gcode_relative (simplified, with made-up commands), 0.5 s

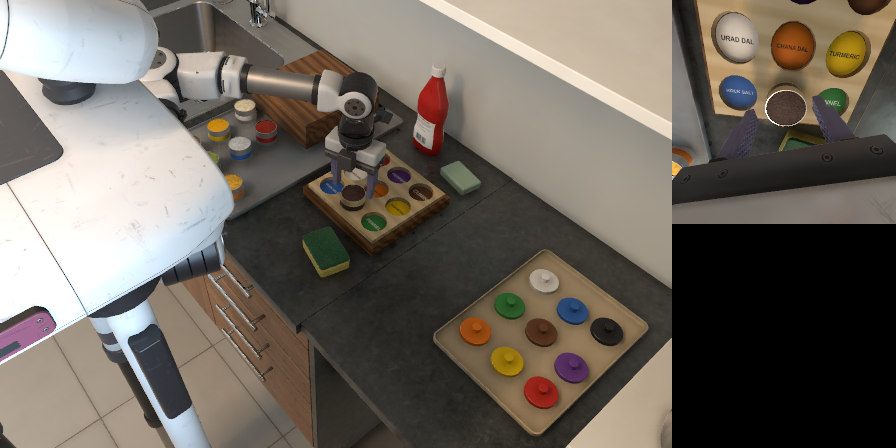R 644 80 82, 0 0 -100, 35 -94 0, 68. Base. Camera 52 -574 951, 43 51 -75, 77 -63 1

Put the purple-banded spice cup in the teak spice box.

G91 G1 X60.2 Y59.8 Z18.4 A-0.1 B0.0 C16.2 S67.6
